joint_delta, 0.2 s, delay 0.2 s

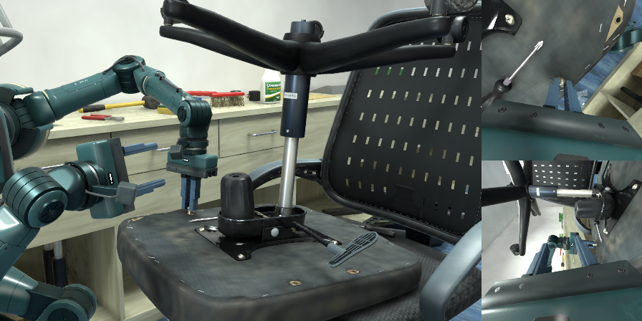R joints 24 27 -3 123 -96 58 53, 472 -111 813, 50 87 0, 19 -11 -98, 50. L joints 115 35 -121 93 116 -74 111, 479 172 653, -7 -6 -100, -88 46 4, 11. Torso joints 62. Camera 667 -841 988, -7 97 -22, 100 7 -1

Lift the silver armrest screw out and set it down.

L545476436498553535958489
